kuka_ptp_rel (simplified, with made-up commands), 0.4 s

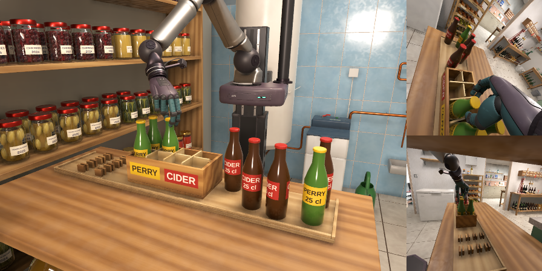R joints 35 42 11 88 40 47 -102, 576 -137 195, 1 0 -100, 67 74 0, 38, tips 14 20 124, 23 73 125, 6 73 125, -10 42 58, -22 41 52. Torso joints 765. Camera 1387 251 410, -91 -31 -28, -32 95 0

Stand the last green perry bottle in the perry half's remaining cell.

PTP_REL {A1 -3.57, A2 -5.05, A3 -0.19, A4 -0.36, A5 -1.51, A6 2.10, A7 6.92}
GRIP(40.3)
SET_thumb({thumb_x 0.3, thumb_y 1.3, thumb_z 0.0})
SET_index({index_x -0.3, index_y -2.2, index_z -0.1})
SET_middle({middle_x 0.0, middle_y -3.6, middle_z 0.4})
SET_ring({ring_x 0.1, ring_y -0.6, ring_z 5.2})
SET_little({little_x 0.0, little_y -1.1, little_z 2.4})
